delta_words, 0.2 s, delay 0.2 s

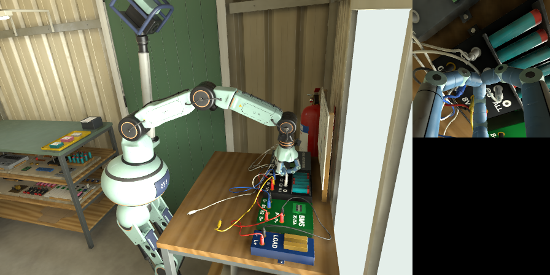R 288 644 1052, 3 99 15, 19 14 -97, 0, tips 0 -6 134, 11 2 131, -7 1 134. Base. Camera 711, -4 39 92, 100 9 0

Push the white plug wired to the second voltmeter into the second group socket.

R down 16 near 5 tipaway 0 close 1t500511492i487497493m516493488 B500500500
